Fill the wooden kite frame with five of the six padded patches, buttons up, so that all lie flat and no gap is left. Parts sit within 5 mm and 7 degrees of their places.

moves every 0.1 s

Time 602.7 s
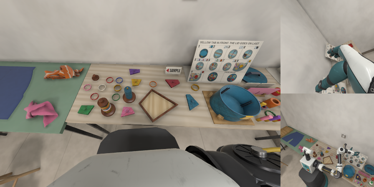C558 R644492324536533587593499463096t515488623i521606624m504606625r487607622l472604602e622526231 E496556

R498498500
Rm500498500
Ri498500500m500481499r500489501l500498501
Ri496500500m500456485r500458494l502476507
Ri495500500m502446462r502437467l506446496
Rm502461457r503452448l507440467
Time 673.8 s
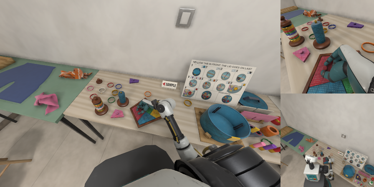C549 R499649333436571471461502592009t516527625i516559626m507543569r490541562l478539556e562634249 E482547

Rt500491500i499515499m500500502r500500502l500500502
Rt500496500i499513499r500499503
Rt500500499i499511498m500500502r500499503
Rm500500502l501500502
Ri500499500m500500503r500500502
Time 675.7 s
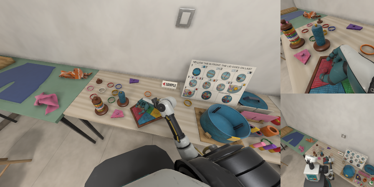C549 R499645334435571473463502593028t515517625i515578626m507543574r490540566l479539559e563634251 E482547

R500479524499510506500
R500484531498512509500i500499500
R500491536498514511500
R499495539498516511500
R499497541499517508500
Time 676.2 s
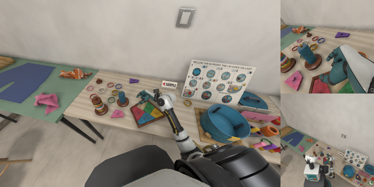C549 R499639350421560485482501598029t515516625i515577626m507543574r490540566l479539559e563633258 E482547

R498497543500518504500
R497499545500519501500
R497499545500519500500
R497499546500519500500
R497499546501519499500
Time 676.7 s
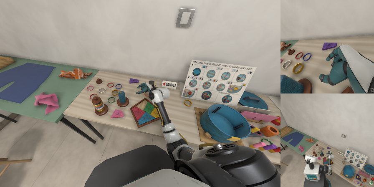C549 R498638376418556513516501599029t515516625i515577626m507543574r490540566l479539560e548633267 E482547

R496499545501520499500
R496498545500520498500
R496498545499519497500
R496498545499519496500
R496498542499518496500
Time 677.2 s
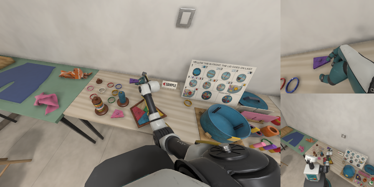C549 R498639400428559537547501588029t515516625i515577626m507543574r490540566l479539560e531627280 E482547

R496498539499517497500
R496501530500513498500
R497505517500508499500
R499506507500504499500
R499503501501502500500
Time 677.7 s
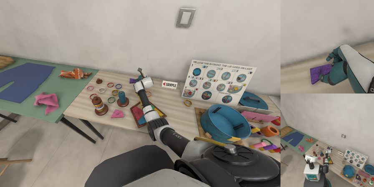C549 R498641412436561547560501580029t515516625i515577626m507543574r490540566l479539560e524620289 E482547

R499500499501501500500
hold
hold
R490506505498500497500t500506500i500494500
R482513512496500494500
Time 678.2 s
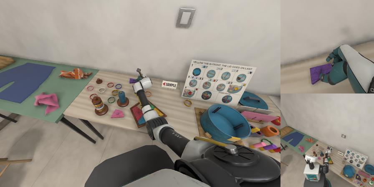C549 R495643414438563547561500580024t515519625i515574626m507543574r490540566l479539560e522619291 E482547

R480515514495500493500t500506500i500494500
R484514511496500494500t500505500i500494500
R488511507497500496500t500506500i500494500
R491509504498500497500t500506500i500493500
R495505502t500506500i501493500
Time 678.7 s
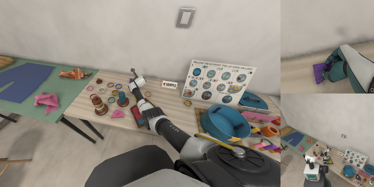C549 R489651418443570543560500580010t515528625i515564626m507543574r490540566l479539560e517609299 E482547

R497503501499500499500t500506500i501493500
R498500500t500506500i501493500
Rt500506499i500498499
Rt500504499i501495499
Rt500505498i501494498m500500498r500500498l500500498
Rm500500497r500500497
Rl500500498
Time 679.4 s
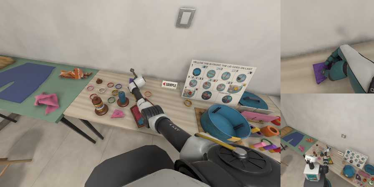C549 R488651419443571543560501580004t516532625i516560626m507543572r490540564l479539558e516608300 E482547

Rm500500497r500500498l500501498
R500499498
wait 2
R500492498
R500484497
R502473493501498500500
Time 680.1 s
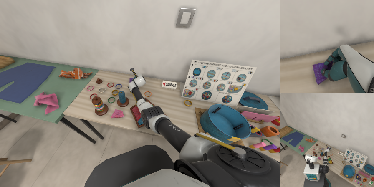C549 R489649418443571542561501580004t516532625i516559626m507543570r490540562l478540556e516609299 E482547

R505469485502495501500
R508471475504490505500
R511478468505487508500
R512485464506486510500
R512489462505485510500
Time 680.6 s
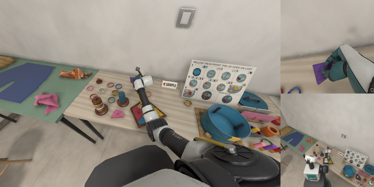C549 R492637406431562537547500588004t515532625i516559626m507543570r490540562l478540556e524622287 E482547

R513493459503483508500
R514494456502482505500
R514495454501481502500
R514496454500481501500
R514498454500480500500
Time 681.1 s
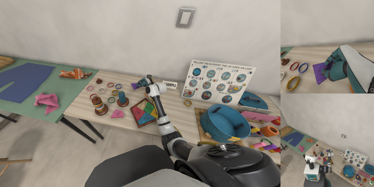C549 R498635384419556516519499598004t515532625i516559626m507543570r490540562l478540556e544631274 E482547

R513499454500481500500
R512499456500482497500
R512499458500482494500
R510501461500483490500
R509504464501485489500
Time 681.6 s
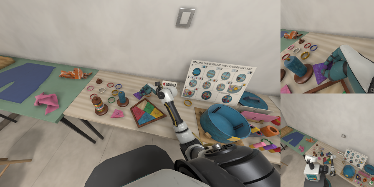C549 R504635361423563491488499599004t515532625i516559626m507543570r490540562l478540556e564630266 E482547

R508509467501487490500
R508515471501488493500
R505518481501492496500
R502518491
R499511497500499500500
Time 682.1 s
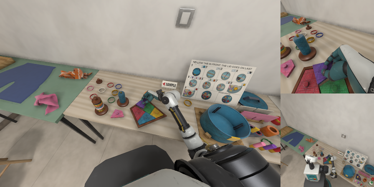C549 R507643349432571480472499596004t515532625i516559626m507543570r490540562l478540556e571629260 E482547

hold
R500499500
hold
hold
R499499500499502499500
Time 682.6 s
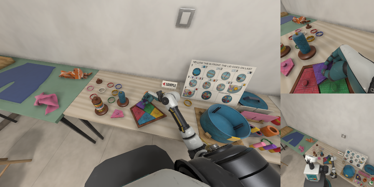C549 R508645349432571480471500596004t515532625i516559626m507543570r490540562l478540556e571629260 E482547

R499499500499503499500
R499500499499503499500
R499501499499503499500
R499502499
R499504500500501500500
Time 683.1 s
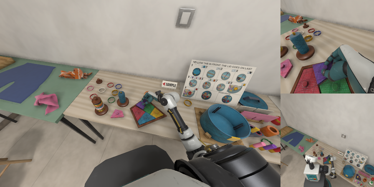C549 R508645349432571482476502597004t515532625i516559626m507543570r490540562l478540556e569630259 E482547

R499506500
R499506499
R499506499
R500505499
R499503499
